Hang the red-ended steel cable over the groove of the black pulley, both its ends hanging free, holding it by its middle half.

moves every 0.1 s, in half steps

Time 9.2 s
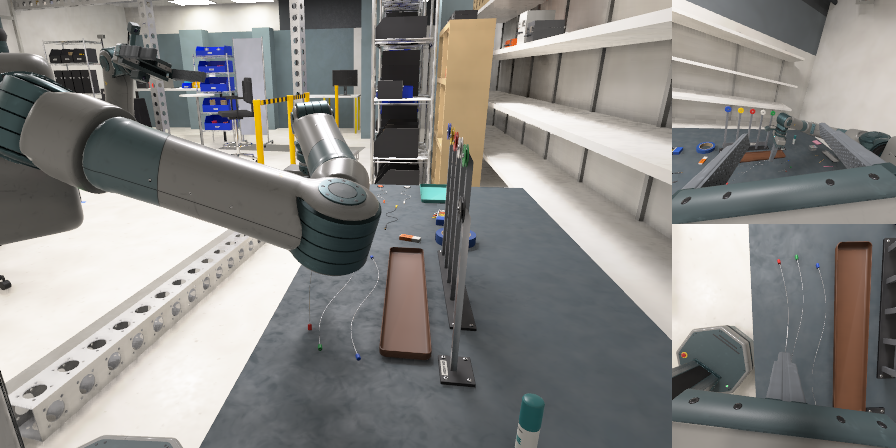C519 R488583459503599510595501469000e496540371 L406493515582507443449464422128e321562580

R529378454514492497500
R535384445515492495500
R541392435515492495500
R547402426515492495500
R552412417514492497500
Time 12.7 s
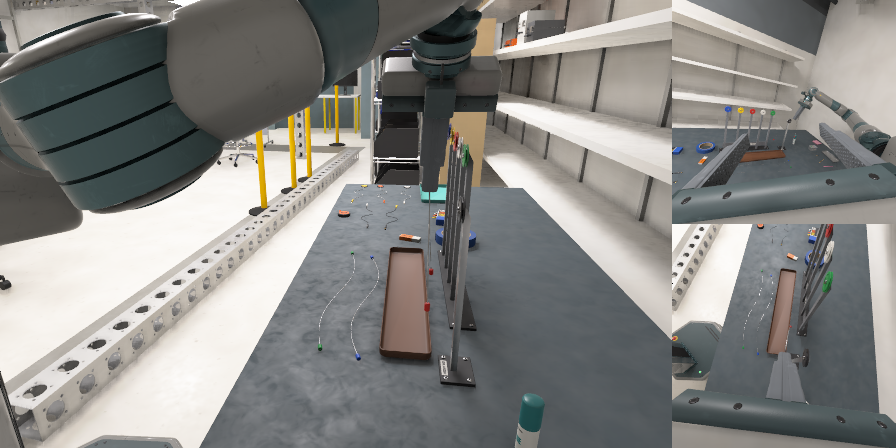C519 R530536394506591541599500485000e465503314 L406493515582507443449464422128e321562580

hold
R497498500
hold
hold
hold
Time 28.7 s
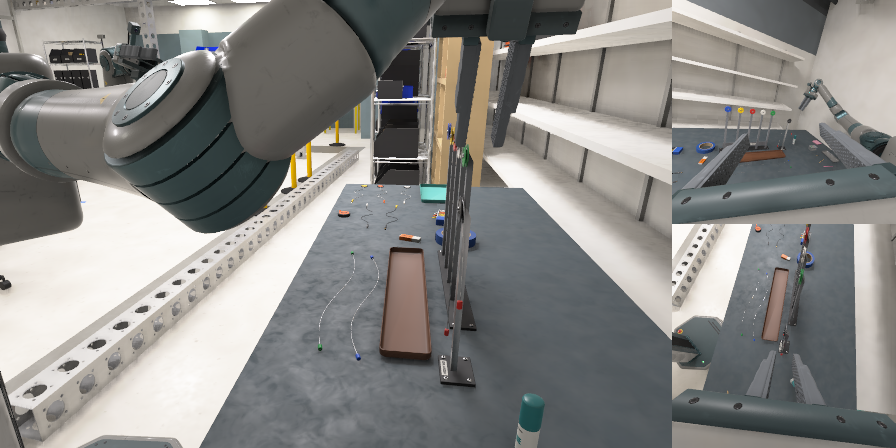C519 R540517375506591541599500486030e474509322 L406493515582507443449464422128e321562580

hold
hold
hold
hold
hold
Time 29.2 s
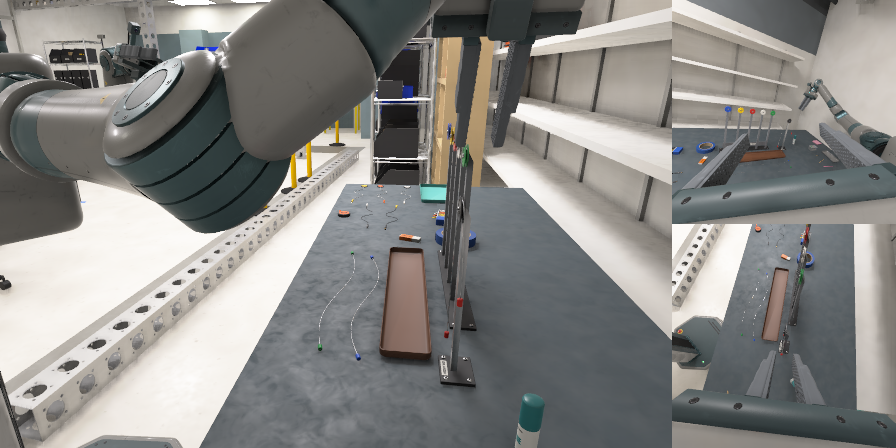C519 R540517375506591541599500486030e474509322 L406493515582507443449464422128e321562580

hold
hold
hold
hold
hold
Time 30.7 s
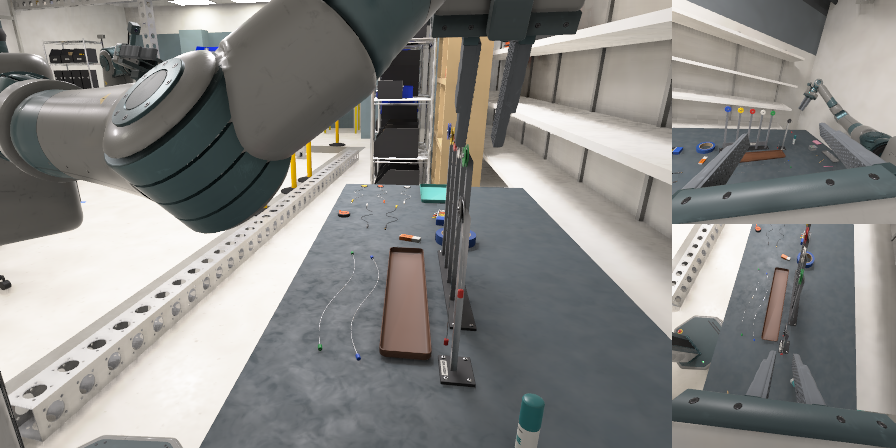C519 R540517375506591541599500486030e474509322 L406493515582507443449464422128e321562580

hold
hold
hold
hold
hold
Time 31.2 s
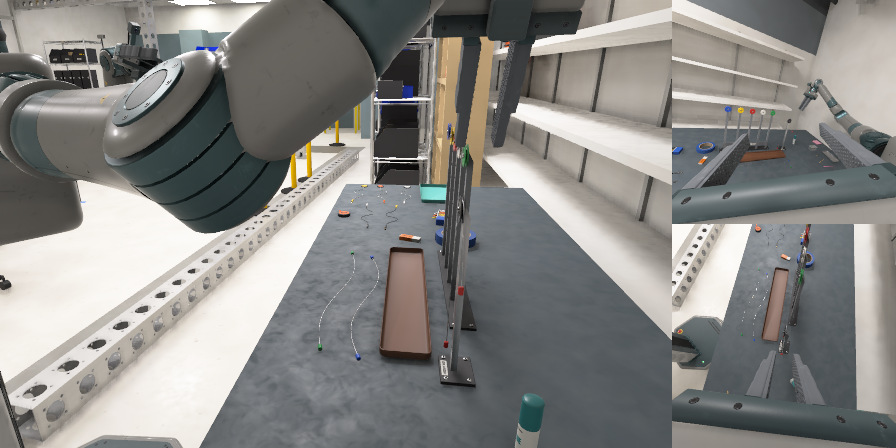C519 R540517375506591541599500486030e474509322 L406493515582507443449464422128e321562580

hold
hold
hold
hold
hold
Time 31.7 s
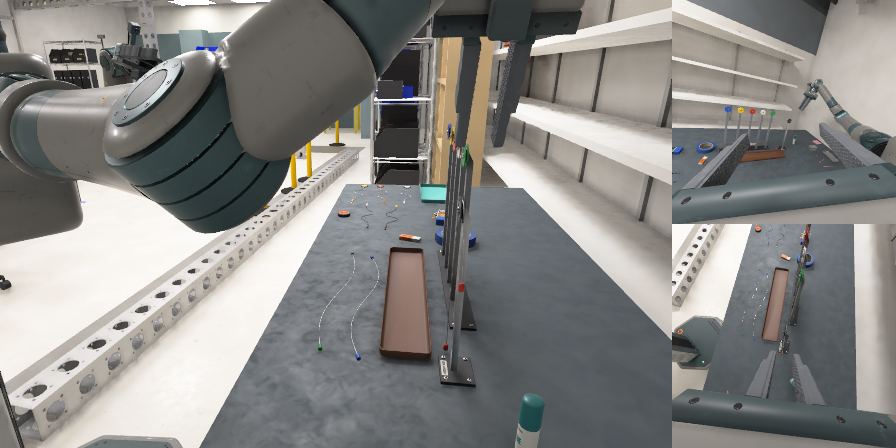C519 R540517375506591541599500486030e474509322 L406493515582507443449464422128e321562580

hold
hold
hold
hold
hold
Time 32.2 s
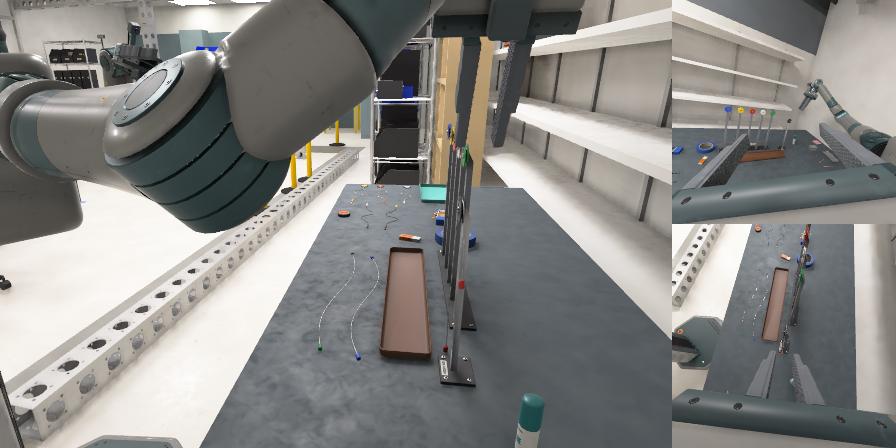C519 R540517375506591541599500486030e474509322 L406493515582507443449464422128e321562580

R489508515501516499500
R481518529501532499500
R473526541501544499500e441460446
R469526545501548499500e444464454
R471528546503550500500
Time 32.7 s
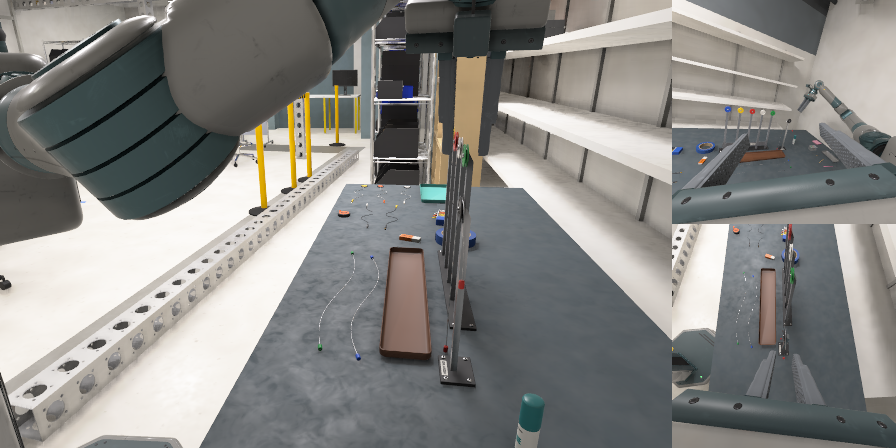C519 R537521380514591539594499466030e466503315 L406493515582507443449464422128e321562580

R472530545503550500500
R472532545503550500500
R471532544501550499500
R469532545501550499500
R473532543501550499500
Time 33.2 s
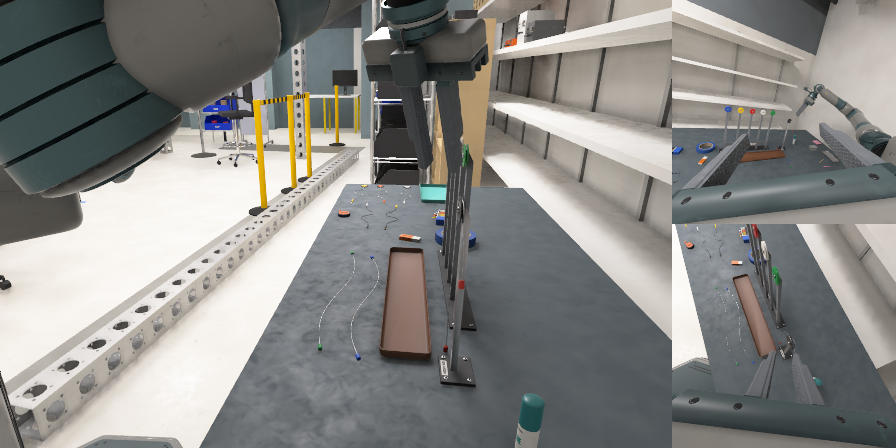C519 R532528389527591531576499436030e459499310 L407493515582507443449464422128e321562580

R476534543501550499500
R478538542501550499500
R480542539503550500500
R482544538504550498503
R486546533501550499500
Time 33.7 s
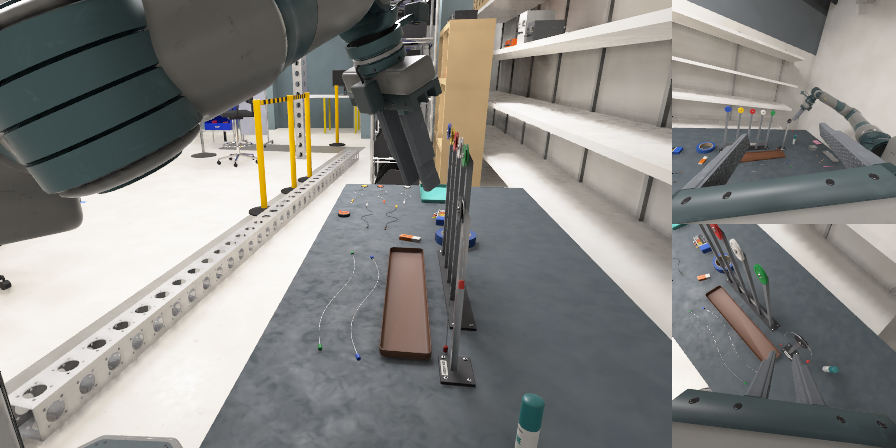C519 R528537397537591521549500413033e463500313 L407493515582507443449464422128e321562580

R489548533501550499500
R494550530501550499500
R497554527501550499500
R501556523501550499500
R502558518500550500500
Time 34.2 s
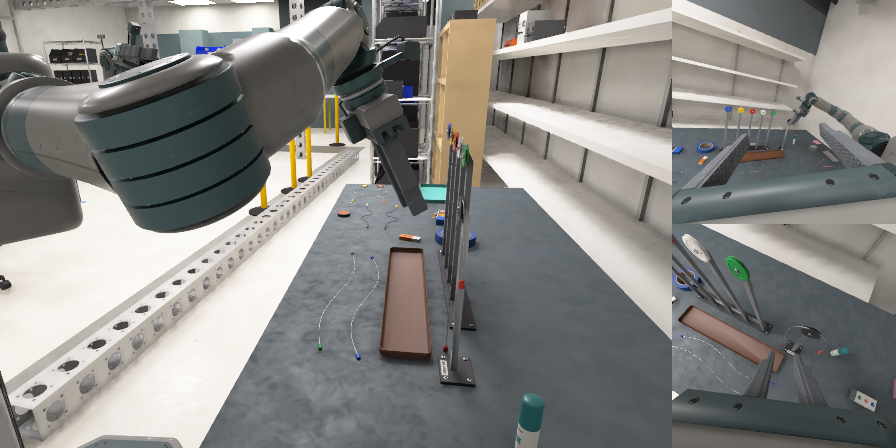C519 R527547403543590507516500401033e472509321 L407493515582507443449464422128e321562580

R506558517500550500500
R510560515499548499500
R519574515499536499500
R526586516499522499500
R526586513
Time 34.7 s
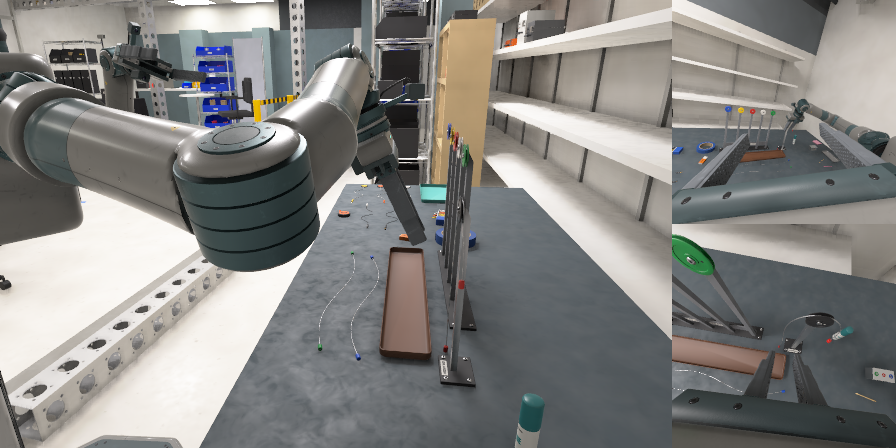C519 R531562407543590494487500401033e481521331 L407493515582507443449464422128e321562580

R523572510
R513546507501500499500
R507522504
hold
hold
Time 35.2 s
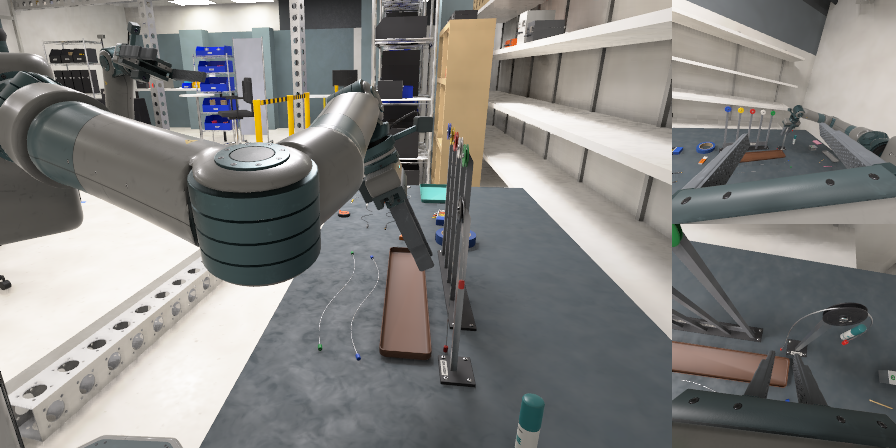C519 R534572408543590494486500401033e481524332 L406493515582507443449464422128e321562580

hold
R511508497
R525520493500500500491
R538532491
R542536493500500500494
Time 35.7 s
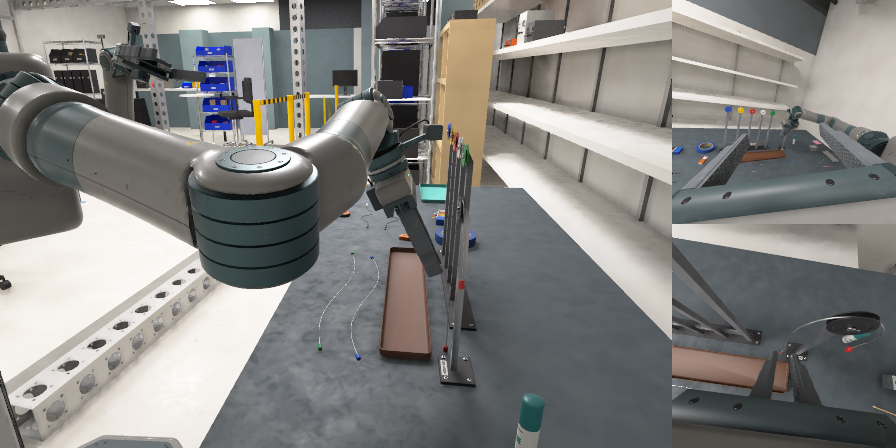C519 R538575407543590494486500401018e481525332 L406493515582507443449464422128e321562580

R539534493
R534528493
R521516495
hold
R503500500
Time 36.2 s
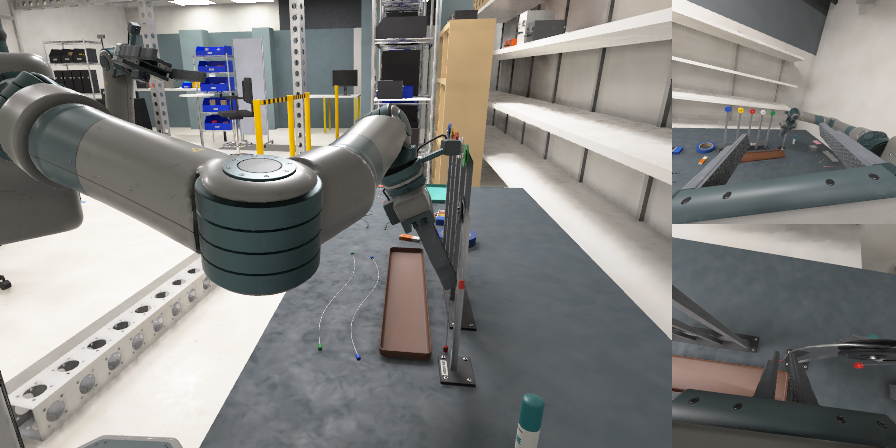C519 R544580406543590494486500401018e481527333 L406493515582507443449464422128e321562580

R500498500499500499482
hold
hold
hold
hold
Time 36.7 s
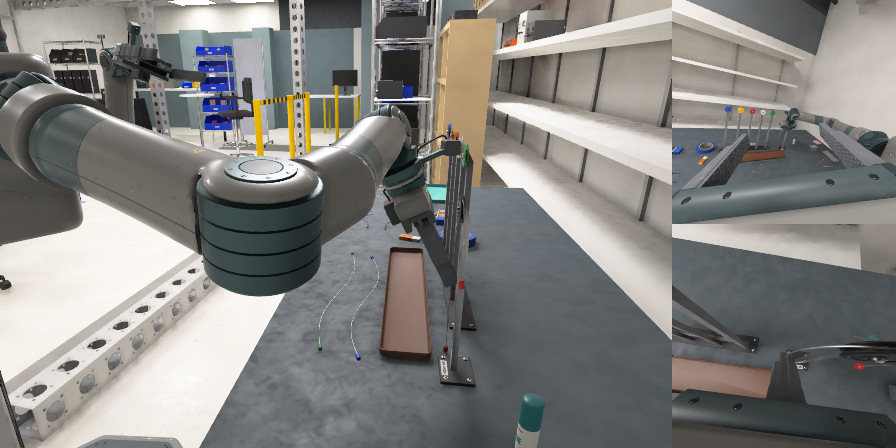C519 R544580406543590493486500401000e482527333 L406493515582507443449464422128e321562580

R497492500
R496488502503500500500
R497482503
R497478503
R497476503501500499500
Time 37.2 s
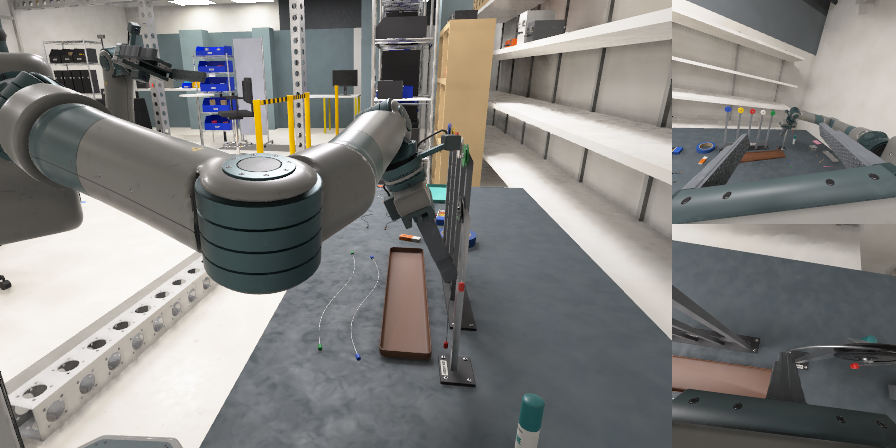C519 R544578407543590494486501401000e482527333 L406493515582507443449464422128e321562580

R497474503503500500500
R497474503504500498500
R499474501
R496476502504500498500
R496476502506500500500
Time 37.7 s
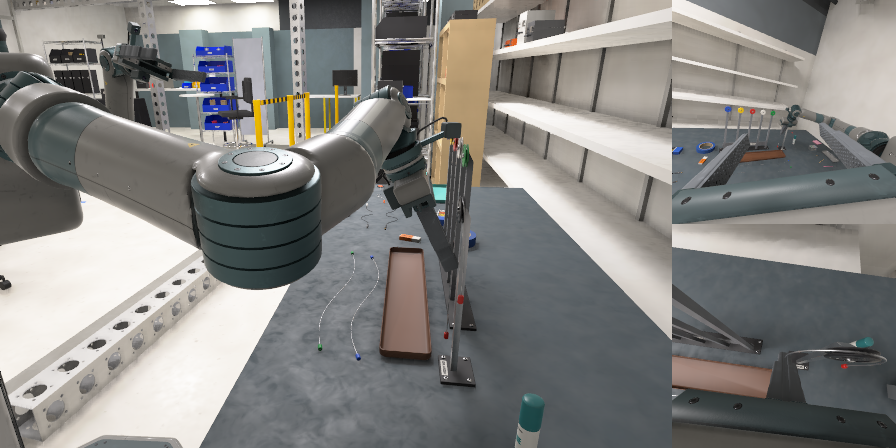C519 R544573407544590497486503401000e481525332 L406493515582507443449464422128e321562580

R499474501506500500500
R499474501507500498500
R499474501507500498500
R497474500507500498500
R497474500507500498500
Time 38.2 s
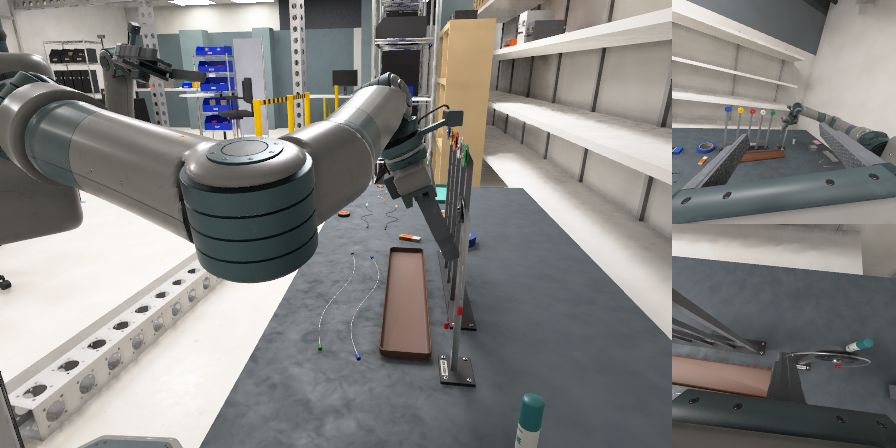C519 R544568407545590501486508401000e480523330 L406493515582507443449464422128e321562580

R496474502508500500500
R496474502510500498500
R497474500510500498500
R496474499510500498500
R497474500513500498500
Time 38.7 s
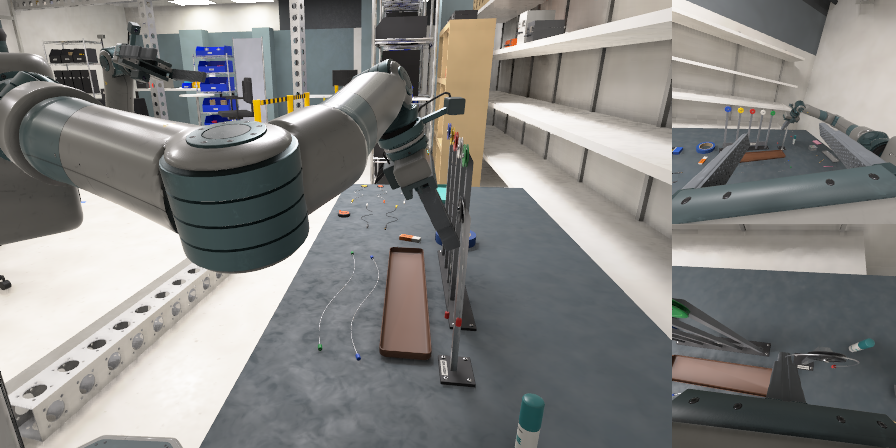C519 R544564408545589507486515402000e479519328 L406493515582507443449464422128e321562580

R497474500513500498500
R496476499513500498500
R496476499513500498500
R497476497514500497500
R497476497514500497500
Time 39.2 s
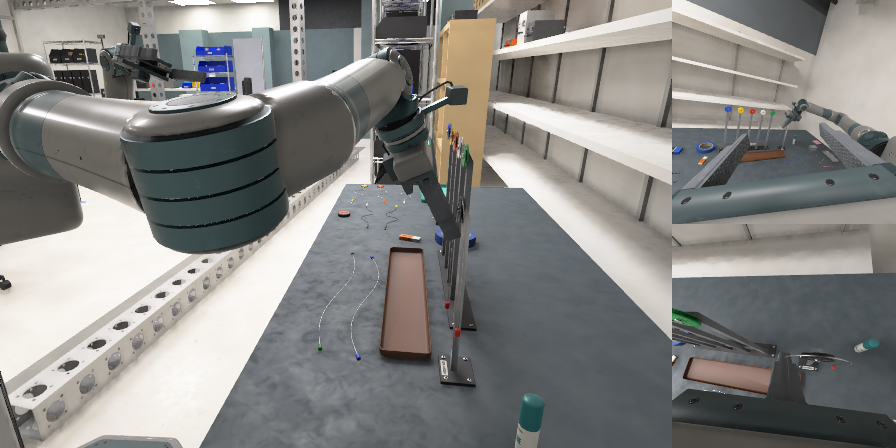C519 R544559407547587515486524404000e475514323 L406493515582507443449464422128e321562580

R497478497513500498500
R496482499511498500500
R497486500510498498500
hold
R496494499504500498500
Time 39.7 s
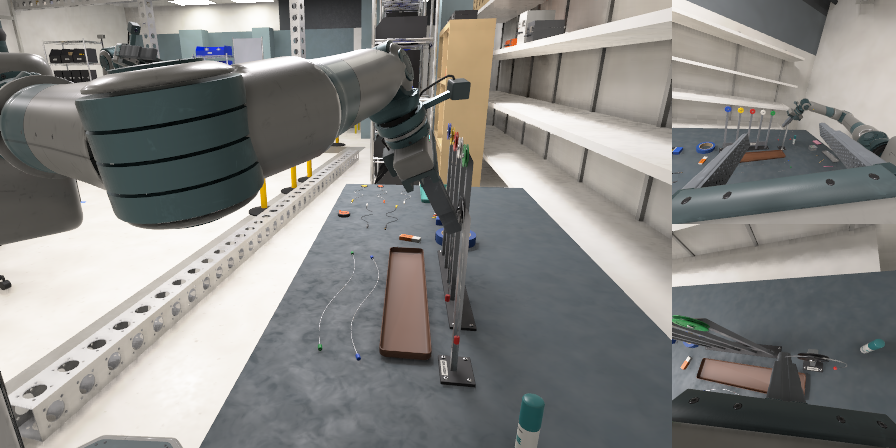C519 R544557407547586521487530406000e471508319 L406493515582507443449464422128e321562580

hold
hold
hold
hold
hold
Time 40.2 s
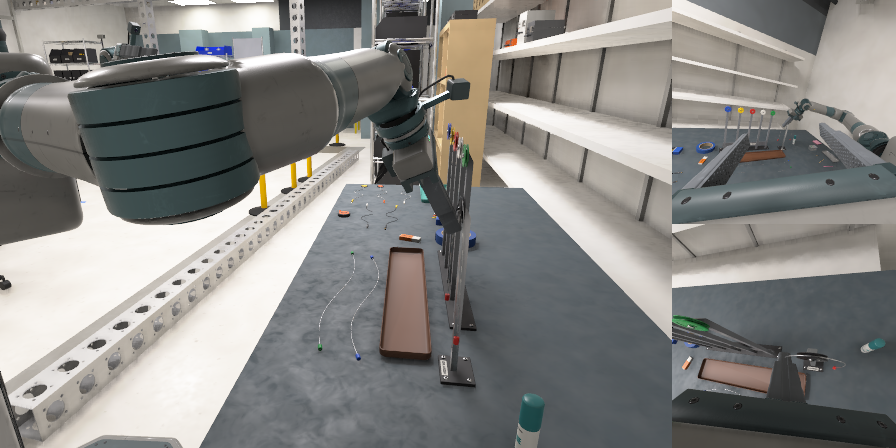C519 R544557407547585521487531406000e470507319 L406493515582507443449464422128e321562580

R497498500500500500516
hold
hold
hold
R496494499
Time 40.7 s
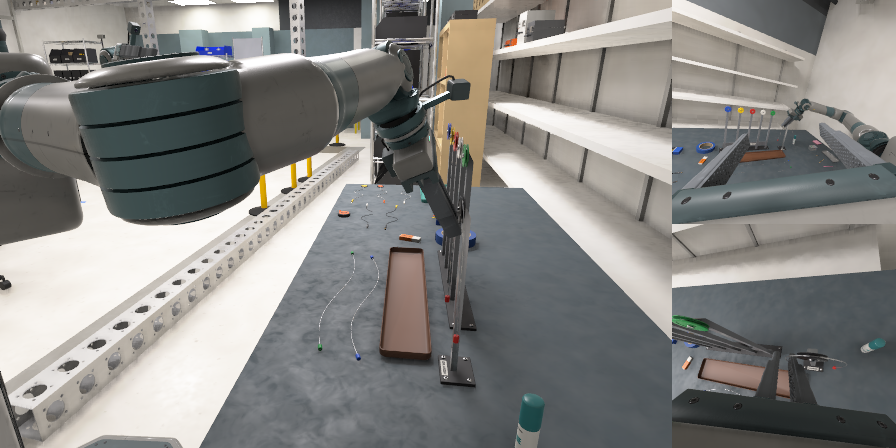C519 R544557407547585521486531406016e470507319 L406493515582507443449464422128e321562580

R483486498
R467474497500500500503
R449462496
R433450496500500500516e480478484
R425444493
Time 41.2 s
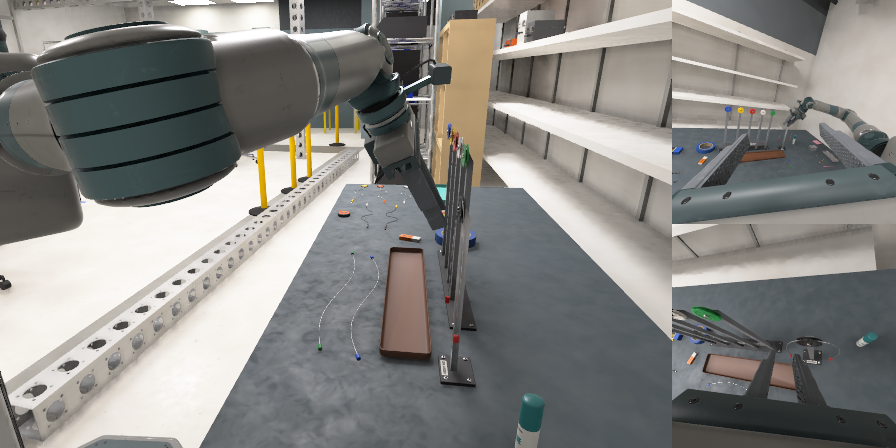C519 R536551406548585521486531406032e468503316 L406493515582507443449464422128e321562580

R422442493500500500508
R429448491
R440458494
R460472496
hold
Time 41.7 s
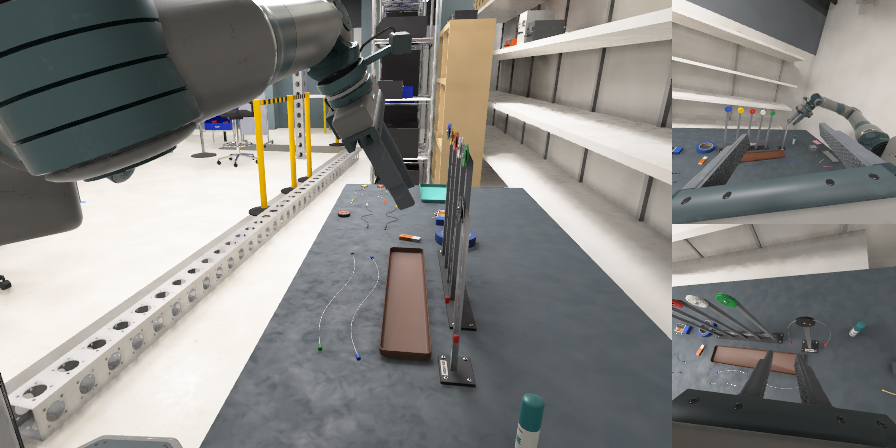C519 R524542405548585521486531406040e462498313 L406493515582507443449464422128e321562580

hold
hold
hold
hold
hold
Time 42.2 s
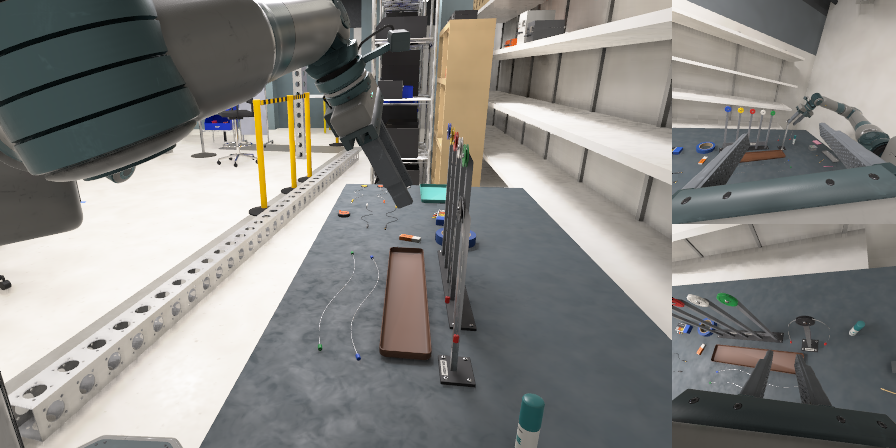C519 R524542405547585521486531406040e462498312 L406493515582507443449464422128e321562580

hold
hold
hold
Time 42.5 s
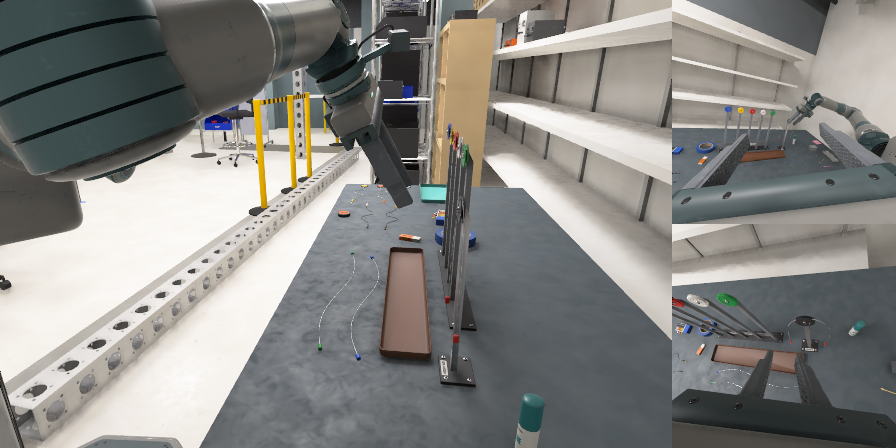C519 R524542405547585521486531406040e462498312 L406493515582507443449464422128e321562580

hold
hold
hold
hold
hold
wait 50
done
